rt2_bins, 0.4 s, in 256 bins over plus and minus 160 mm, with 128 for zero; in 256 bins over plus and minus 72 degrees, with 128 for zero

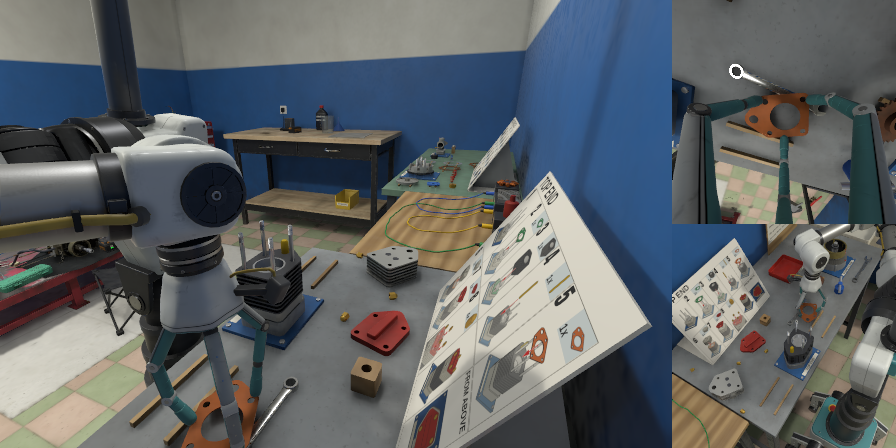R 368 -227 30, 5 -1 -100, -16 -99 0, 77, tips 0 -44 199, 39 22 199, -40 24 200. Camera 612 -451 392, -37 86 -36, 92 39 -2

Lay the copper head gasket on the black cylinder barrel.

0 128 128 136 128 128 128 164 128 128 128 128 128 128 128 128 128
